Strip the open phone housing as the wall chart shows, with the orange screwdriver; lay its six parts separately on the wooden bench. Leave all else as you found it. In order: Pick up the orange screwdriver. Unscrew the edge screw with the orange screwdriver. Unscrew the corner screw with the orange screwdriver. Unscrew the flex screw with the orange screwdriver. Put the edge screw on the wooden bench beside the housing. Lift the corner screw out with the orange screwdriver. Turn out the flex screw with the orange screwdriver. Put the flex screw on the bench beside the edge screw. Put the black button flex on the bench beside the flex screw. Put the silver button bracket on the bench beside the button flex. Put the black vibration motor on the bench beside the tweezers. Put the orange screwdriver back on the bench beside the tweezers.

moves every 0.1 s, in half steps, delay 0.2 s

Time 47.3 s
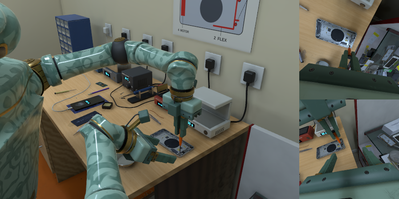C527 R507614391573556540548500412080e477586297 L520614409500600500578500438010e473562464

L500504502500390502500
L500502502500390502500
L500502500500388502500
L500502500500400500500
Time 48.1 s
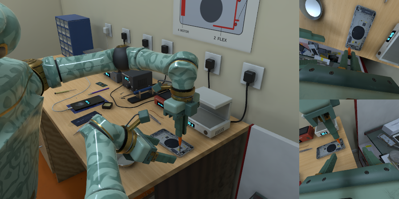C527 R507614391573556540548500412080e477586297 L521614409500600500569500572010e474568463

hold
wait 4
L500496500500500500500
L500494500500508500500
L498494498500546500500
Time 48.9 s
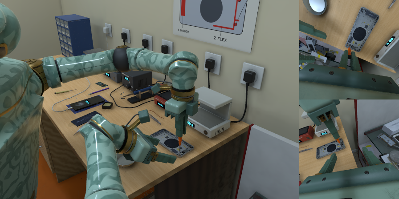C527 R507614391573556540548500412080e477586297 L521614409500600500564500577010e474569463

L498498498500588500500
L498500500500608500500
L498500500500612500500
L498498500500612500500
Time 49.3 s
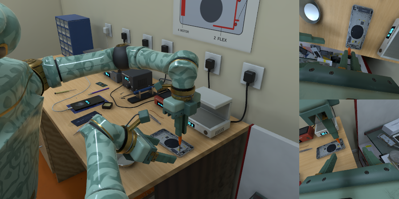C527 R507614391573556540548500412080e477586297 L521613409500600500585500553010e474567463

L500498500500610500500
L498498500500612500500
L498498500500612500500
L498498500500612500500
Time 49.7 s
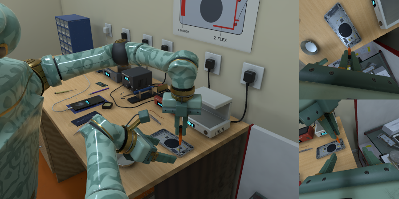C527 R507614391573556540548500412080e477586297 L520613409500600500597500475010e473563463

L500498500500610500500
L500498500500610500500
L498498502498612500500
L498498502498612500500
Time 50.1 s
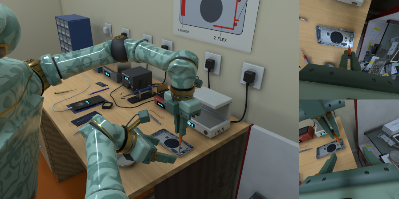C527 R507614391573556540548500412080e477586297 L520613409500600500549500413010e473560463

L500500502500610500500
L500500500500612498500
L500498500500612500500
L500498502500612500500
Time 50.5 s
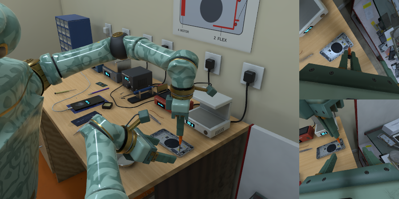C527 R507614391573556540548500412080e477586297 L520613409500600500471500404010e472557463

L500498500500612500500
L500500500500612500500
L500498500500612500500
L500500502500612500500
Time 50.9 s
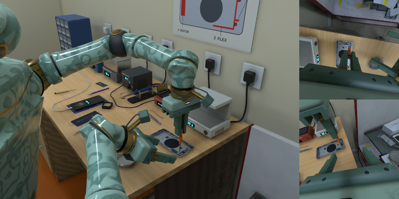C527 R507614391573556540548500412080e477586297 L520613410500600500411500454010e472555463

L500498500500612500500
L500500500500612500500
L500498500500610500500
L500500500500610500500
